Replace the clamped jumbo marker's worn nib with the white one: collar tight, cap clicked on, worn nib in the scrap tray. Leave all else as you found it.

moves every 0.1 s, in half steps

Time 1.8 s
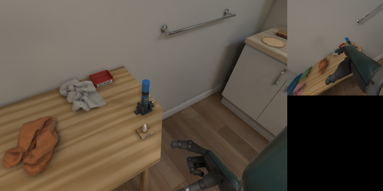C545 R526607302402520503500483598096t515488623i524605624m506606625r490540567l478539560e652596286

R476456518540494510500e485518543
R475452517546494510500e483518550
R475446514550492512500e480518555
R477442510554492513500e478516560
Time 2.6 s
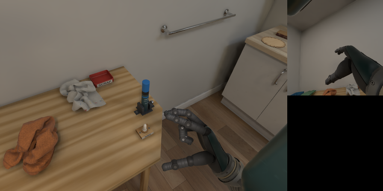C545 R517582305400498502502416554096t515488623i524605624m506606625r490540567l478539560e643602309

R489442478575492522500
R492450473578492525500
R495458467581494525500
R499468463585494526500e463478594
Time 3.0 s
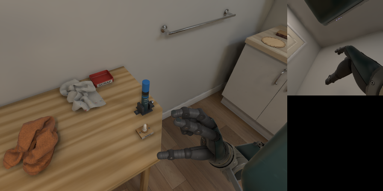C545 R516572299402483492517401501096t515488623i524605624m506606625r490540567l478539560e636601325

R502480460588492527500e463468597
R505494463589492528500e463462594
R506508465590492530500e466456589
R509522471592492531500e466448586
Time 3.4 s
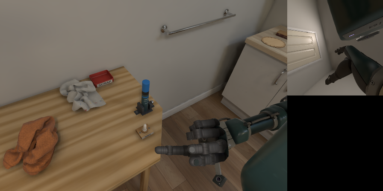C545 R517571291407475473536425444096t515488623i524605624m506606625r490540567l478539560e629594344

R508536482592492531500e469440583
R510544491590488532500
R531534472584468535500
R561524446576444532500e445438567
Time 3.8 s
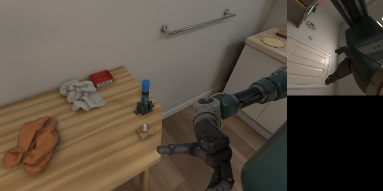C545 R523578286420478444559481422096t515488623i524605624m506606625r490540567l478539560e622582361

R582532441574432526500e438438560
R587552463578432519500e437432556
R584570495583434515500e439426551
R573580529587440511500e442420546
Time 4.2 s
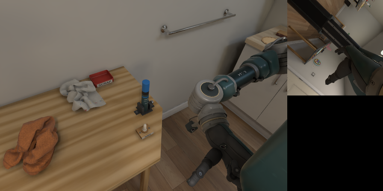C545 R542591280456513411588526460096t515488623i524605624m506606625r490540567l478539560e610568372

R560582559590448508500e442412540
R544574586593454509500e444410533
R529562608594460507500
R514544624594468510500
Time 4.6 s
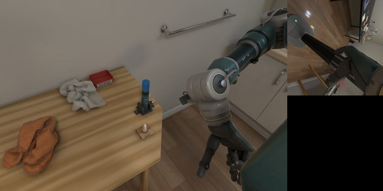C545 R551608301480566428591541512096t515488623i524605624m506606625r490540567l478539560e599550379

R500524633591474513500
R487504637588478513500e463412509
R479484633585482515500e463412503
R472466626581486519500e472416498
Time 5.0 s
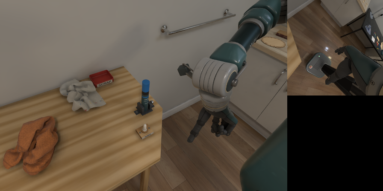C545 R549609328480593470583533545096t515488623i524605624m506606625r490540567l478539560e592532382

R467452614575488522500e476422494
R467440601570490521500e481428493
R466432589564492521500e479434489
R467428574557494522500e488440489
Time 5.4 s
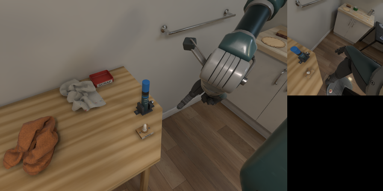C545 R541596355464591520574515565096t515488623i524605624m506606625r490540567l478539560e588517380

R471430561550494520500e489446488
R476432548544494520500e491452487
R478438538537494518500e494458487
R481446527532496515500e492466488
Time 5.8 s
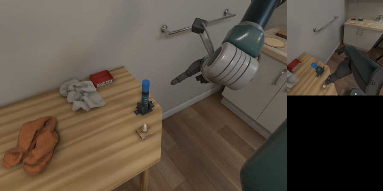C545 R536581366451576543570505571096t515488623i524605624m506606625r490540567l478539560e586506377

R485454519525496513500e496474490
R488464513519498510500e499480493
R493474507512498508500
R496486501507498505500
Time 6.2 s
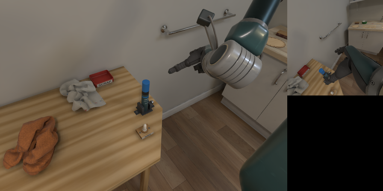C545 R533574369445567551569501573096t515488623i524605624m506606625r490540567l478539560e586502376

hold
hold
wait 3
R498500494
hold
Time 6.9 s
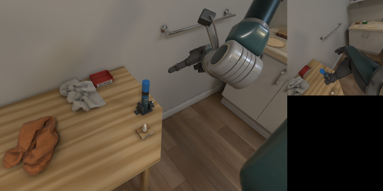C545 R533574369445566551568500573096t515488623i524605624m506606625r490540567l478539560e586501376

hold
hold
hold
B500496504
B501491510
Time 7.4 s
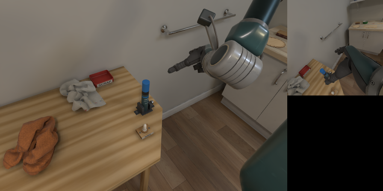C545 R533574369445566551568500573096t515488623i524605624m506606625r490540567l478539560e586502376

B502485517
B503479523
B503473529
B504468535
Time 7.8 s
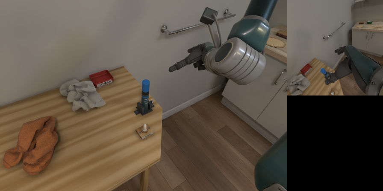C545 R533574372441566547563500578096t515488623i524605624m506606625r490540567l478539560e585502381

B505464541
B506460546
B507456550
B508452553
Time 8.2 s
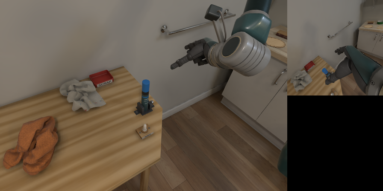C545 R533574376436566540553500585096t515488623i524605624m506606625r490540567l478539560e583502392

B508449557
B509447560
B509445562
B509443564
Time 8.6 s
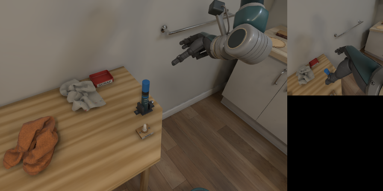C545 R532574382430566528538500593096t515488623i524605624m506606625r490540567l478539560e578502407

B509442565
R502498496 B510442565
B510443564
B510444564
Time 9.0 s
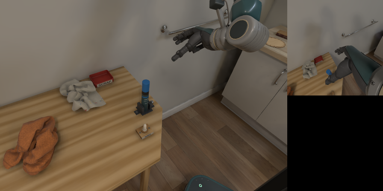C545 R529574389426566513517500598096t515488623i524605624m506606625r490540567l478539560e571501421

B509445563
B508447560
B508449557
B507452553
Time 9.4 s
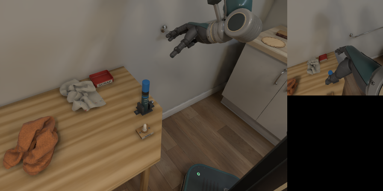C545 R526574394425566500500500600096t515488623i524605624m506606625r490540567l478539560e561501433

B507456550
B506460545
B505465540
B504469535
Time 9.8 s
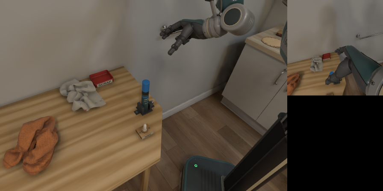C545 R522574397426566490488500599096t515488623i524605624m506606625r490540567l478539560e552501441

B503474529
B503480523
B502486516
B501491510
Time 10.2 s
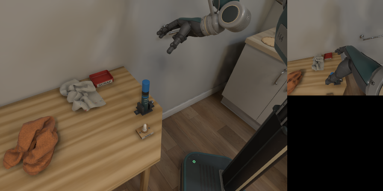C545 R521574399426566486482500598096t515488623i524605624m506606625r490540567l478539560e546501444

hold
hold
hold
hold
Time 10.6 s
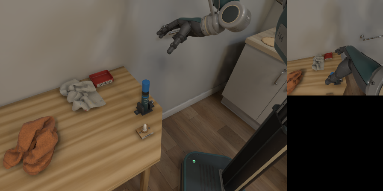C545 R521574399426566486481500598096t515488623i524605624m506606625r490540567l478539560e546501445

hold
hold
hold
hold
R502500496
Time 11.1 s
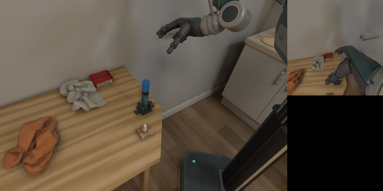C545 R521574399426566486481500598096t515488623i524605624m506606625r490540567l478539560e546501445

R503508497e503508503
R503522497e503522503
R503536497e501538504
R500548497e499548501
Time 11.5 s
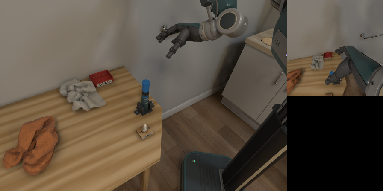C545 R521579399426566486481500598096t515488623i524605624m506606625r490540567l478539560e546506445

R500558497e496556498
R503556497e497554500
R503546497e500548503
R503540497e501542504
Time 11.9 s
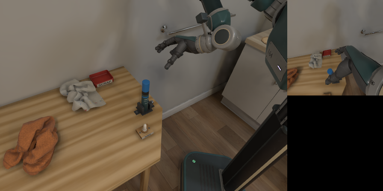C545 R521591399426566486481500598096t515488623i524605624m506606625r490540567l478539560e545517444

R503538497e503540503
R503542497e503542503
R501542499e503544503
R501542499e501542504
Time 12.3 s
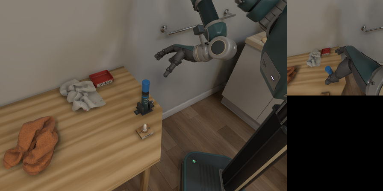C545 R521598399426566486481500598096t515488623i524605624m506606625r490540567l478539560e545526445

R501538499e503540503
R502530496e507534505
R502516496e507520505
hold
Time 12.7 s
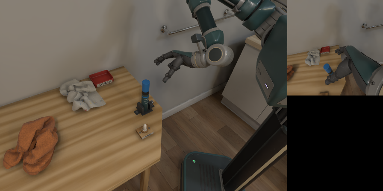C545 R521605399426566486481500598096t515488623i524605624m506606625r490540567l478539560e546532445

hold
hold
hold
R501502499i500498501
R503512497t500506501i500491501m500494500e496502493
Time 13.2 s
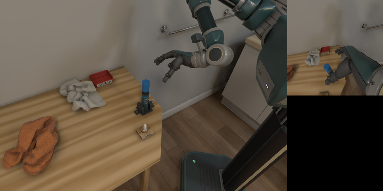C545 R521605399426566486481500598096t515488623i524605624m506606625r490540567l478539560e546532445

R506522498t500511501i500486501m500488500e493502483
R514534498t500511501i500488500m500488500e486506469
R518544500t500512500i500490499m500488500e480520472
R507556499t500513500i500489500m500488500e477538477
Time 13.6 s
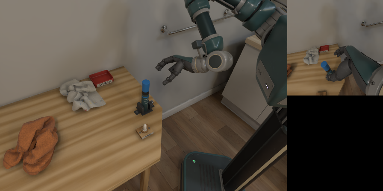C545 R523611399426566485481500598076t515500624i524590625m506593625r490540567l478539560e543534440

R492562497t500513500i500488500m500488500
R486552496t500506500i500494500m500489500
R489534494t500504500i500496500m500495500
R496516496t500503500m500496500
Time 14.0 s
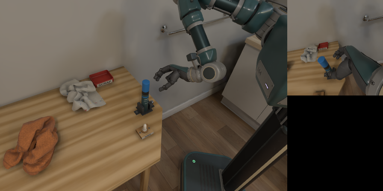C545 R521621399426566486481500598054t515511624i524580625m506581625r490540567l478539560e540542437

Rt500504500
Ri500498500m500498500r500500499
Rt500510499i500494500m500494499r500501498l501501498
Rt500501500i501500500m501500500r500501500l501500499
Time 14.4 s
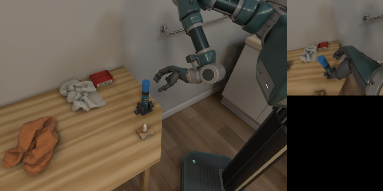C545 R520623399426566486481500598046t515516624i524577625m506577625r490540566l478539560e539543437

Ri500501500m500501500
Ri500503500r500500501
hold
hold
R492498497
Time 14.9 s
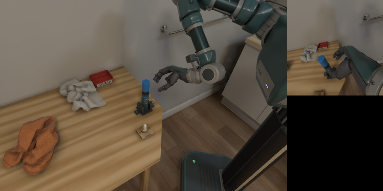C545 R520623399426566486481500598047t515516624i524578625m506578625r490540566l479539559e539543437

R480498496501502501500
R466498495
R459502493
R458504492
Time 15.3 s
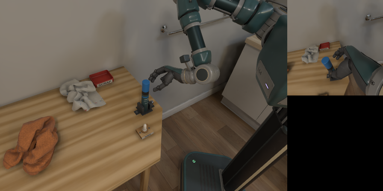C545 R514623398426566487482500598047t515515624i524578625m506578625r490540566l479539559e540542437

R465508491t500504500i500497500m500497500
R475506493t500505500i500495500m500495500
R485504495t500502500i500499500m501500500
R493502495t501510498i500495499m500496499r500500499l500500499
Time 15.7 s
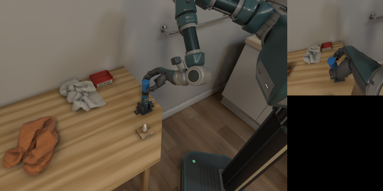C545 R508624397426566487482500598040t515519624i524574625m506575625r490540566l479539559e540542436

Rt500501500i500499500m500498500r500499500l500500501
Rt500507499i500496499m500496499r500500499l500500499
Rt501513497i499492499m500492498r500500497l500501498
Rt500502500i500496500m500496500r500501500l500500501
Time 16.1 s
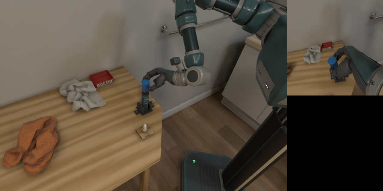C545 R507624397426566487482500598033t515524624i524572625m506572625r490540566l479539559e539542436

Rt500496501i500498501m500497501r500500501l500500501
Rt500504500i500499500m500499500
Rt501520494i499492497m500492497r500500498l500500498
Rt503534487i498485495m499486494r500500497l501500497
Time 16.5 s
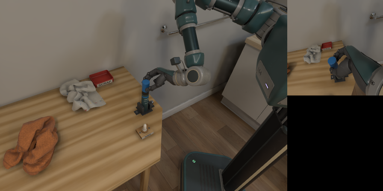C545 R507624397426566487482500598026t515526624i523568625m506568624r490540565l478539559e539542436

Rt504535486i498484495m499485494
Rt504534486i498482495m499483494r500500497l501501497
Rt504534486r500500497
Rl501501498
Rt504535485i498482494r500500497l500500498
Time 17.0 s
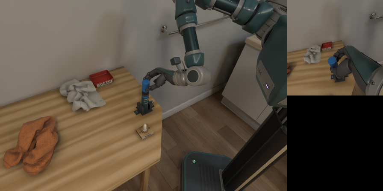C545 R507624397426566487482500598024t515528624i524567625m506566624r490540560l479540554e539542436

hold
R501496499r500501497l500500498
R501494499
R501492499
R501490499r500501499l500501499
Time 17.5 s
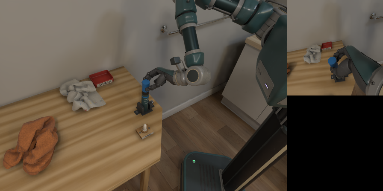C545 R507624397426566487482500598024t514528624i524567625m505566624r490541557l479540552e540542437

R501490499
R501488499
R503494497t506535484r499501499l500501499
R500496497
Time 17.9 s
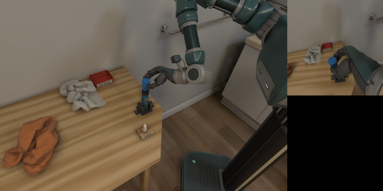C545 R507622397426566487482500598024t514528624i524567625m506566624r490542557l478541552e540540437

R500494497
R501494499
R501494499
R501494499
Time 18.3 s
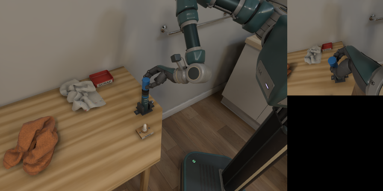C545 R507621397426566487482500598024t515528624i524567625m506566624r490542556l478542551e540540437

hold
hold
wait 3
R502492496t503530488i498485495m500487494r500501499
R502484496t503526490i498487496m500488495
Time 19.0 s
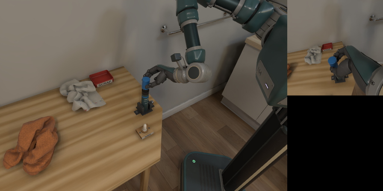C545 R507621397426566487482500598024t516528624i524567625m506567624r490542556l478542551e541539437

R503474497t502524492m500490496
R503468500t502522493i498488497
R497470505t502520494i499489497m500491497
R489482515t502520494i499490497m500492497
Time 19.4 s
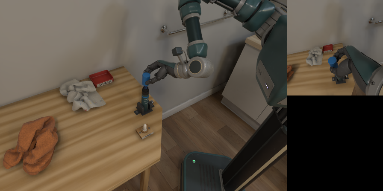C545 R507615397426566486482500598025t515527624i523568625m506567624r490543556l478542551e543535440

R477506531500502497500t502519494e515492526
R467528548e514504533
R459546560500502497500i499491498e512524540
R455560564500502497500t501518495e512554559
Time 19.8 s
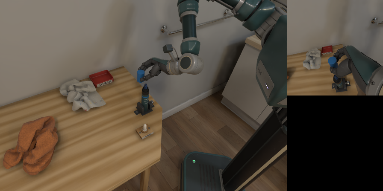C545 R500619407427567487483500599025t516527624i524568625m506567625r490543556l478542551e546536446

R456570562500502497500e514578565
R459576563500504497500e514578555
R461580559m500493498e513580542
R464582550501502499500e513578536
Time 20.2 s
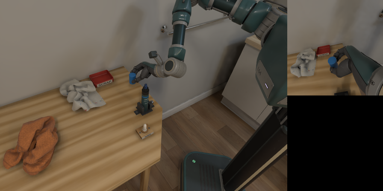C545 R491635420428569489485500599025t515527624i524567625m506567625r490543556l478542551e548551457

R472582541501502499500
R480576531500502497500
R489560515
R497538503
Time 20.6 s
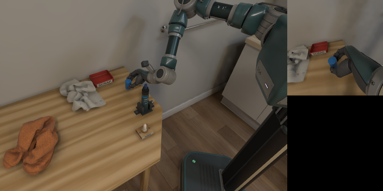C545 R487650428429570490486500599025t515527624i524568625m506567625r490543556l478542551e549563459

R501516499
R501504499
hold
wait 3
Rt503517495m500492497
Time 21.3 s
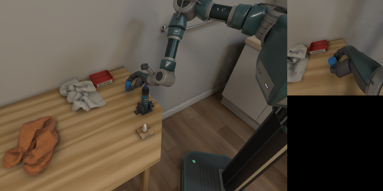C545 R486653428429570490486500599025t515527624i524568625m506567625r490543556l478542551e548565459

hold
hold
R501504499
R501508499
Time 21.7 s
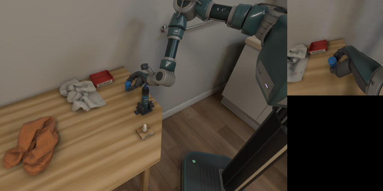C545 R486653428429570490486500599025t516527624i524568625m507567625r490543556l478542551e548565459

R501510499
R501508499t501513496i499493498m499494498
R503506497t500505499i500498499m500498499
R502504496t500499500i500501500m500501500
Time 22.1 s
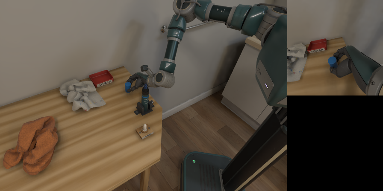C545 R486656428429570490486500599025t516527624i524568625m506567625r490543556l478542551e548567458

Rt500499500i500501500
Rt500498500i500502500m500502500
R501498499t500498500i500502500m500502500
Ri500502500m500502500
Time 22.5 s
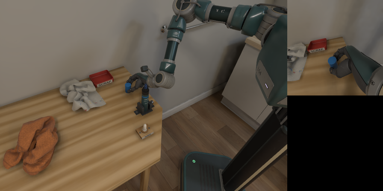C545 R486656428429570490486500599030t516524624i524570625m507570625r490543556l478542551e548567458

Rt500498500r500499502l500499501
Rm500501500r500498504l500498504
R501492499t500494500i500505500m500506500r500498507l501497504
R501482499t499493500i500506500m500506500l501499505
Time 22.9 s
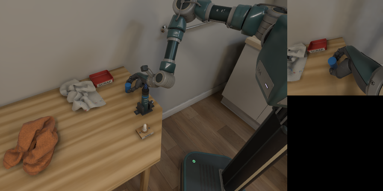C545 R486655428429570490486500599038t516521624i524574625m507574625r490541561l478539555e548567458

R501464499
R501446499r500500502l500500503
R502428496500516497500r500500502
R501414489501544492500r500500502l500500502e483454475
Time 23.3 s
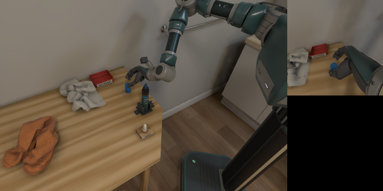C545 R487643428430571495494501600046t515516624i524577625m507577625r490541564l478539558e549560460

R503410479501566486500r500500502
R506414471498580483500l501500501
R512426468495586483500e462486427
R513436467493588483500e463472416
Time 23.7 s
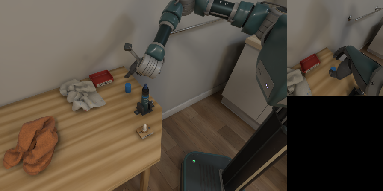C545 R489627424446579529548501587046t515516624i524577625m507577625r490541565l479539559e542554448

R515444465490590482500e469458410
R514450464487590485500e475472421
R514458464485588489500e481502442
R513466467484588490500e487508455
